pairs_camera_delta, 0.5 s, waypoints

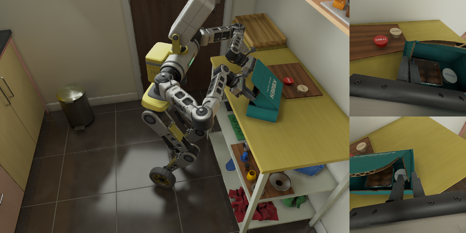R 386 -98 1340, 79 54 30, -21 69 -69, 18. L 487 -230 1485, 84 53 8, -38 69 -62, 1. Base. Camera 1043, -4 -70 -72

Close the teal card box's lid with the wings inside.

R: position x=-14 y=+0 z=-56 rotation rx=+5.0 ry=-14.4 rz=-3.8 grip=-9 | L: position x=+0 y=+0 z=+0 rotation rx=-0.1 ry=+0.1 rz=-0.2 grip=-1 | base forward=+0 left=+0 turn_left=+0.0
